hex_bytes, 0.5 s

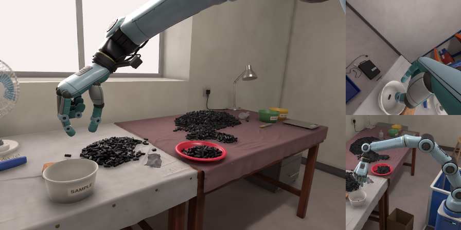R -224 162 534, -6 99 8, -74 1 -68, 19, tips 18 28 148, 19 78 149, 7 52 88, -12 48 78, -25 46 71. Camera 360, 1 22 98, 100 -4 0

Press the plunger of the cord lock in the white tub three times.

60588BA2A7F67A9746F057F27ED8147F486D81E8017FB8168017F280C7FA8007FB
